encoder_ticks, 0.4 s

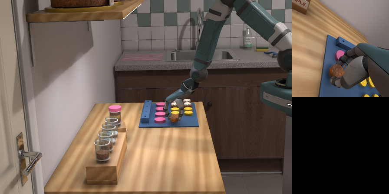R joints 55 40 123 -20 0, 360 -402 41, 0 0 -100, 58 -82 0, 33, tips 15 23 124, 21 70 125, 4 71 125. Torso joints 696. Base. Camera 1238 1236 643, -40 -88 -26, -91 42 -3
2673,2500,3448,1821,2045,33,15,23,124,21,70,125,4,71,125,696,0,0,2048

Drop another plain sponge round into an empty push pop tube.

2579,2434,3433,1902,2047,17,16,28,124,20,65,124,4,70,125,696,0,0,2048
